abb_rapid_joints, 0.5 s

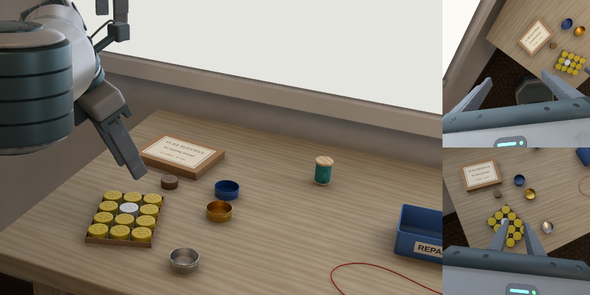R joints 94 40 -101 120 -116 71 -107, 622 -137 126, 42 11 -90, 23 -97 -2, 38. L joints 102 30 -90 84 -80 97 -126, 676 177 262, 0 0 -100, 0 -100 0, 128. Torso joints 680. Camera 380 -1031 631, 36 81 -46, 92 -38 4
T_ROB_R: MoveAbsJ [94.4,39.6,-101.4,119.8,-115.9,71.0,-106.8], vmax, fine, tool0;
T_ROB_R: g_MoveTo 38.1;
T_ROB_L: MoveAbsJ [102.3,30.3,-90.4,83.5,-80.2,96.9,-126.2], vmax, fine, tool0;
T_ROB_L: g_MoveTo 128.0;
Set_torso [680.2];

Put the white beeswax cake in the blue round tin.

T_ROB_R: MoveAbsJ [86.3,35.5,-104.8,120.7,-137.3,67.5,-99.7], vmax, fine, tool0;
